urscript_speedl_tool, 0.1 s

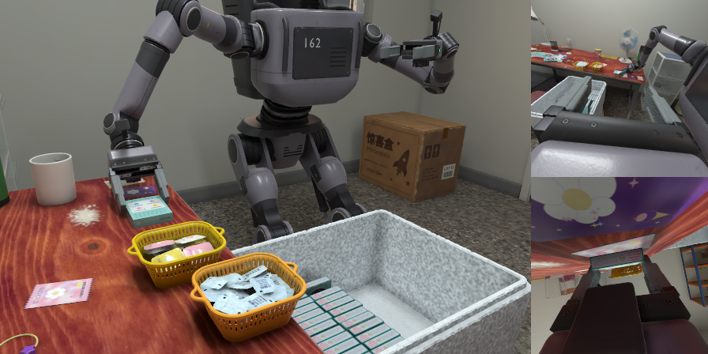R -244 327 774, 40 58 -71, 88 -1 48, 76. L 361 53 1151, -81 7 -59, -59 4 81, 94. Camera 1051, 0 33 94, 100 -1 0

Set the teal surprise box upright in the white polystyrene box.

speedl(in_tool([0.000, 0.000, 0.000, 0.00, 0.00, 0.00]), a=5) # right
rq_move(65) # right
speedl(in_tool([0.000, 0.000, 0.000, 0.00, 0.00, 0.00]), a=5) # left
rq_move(0) # left
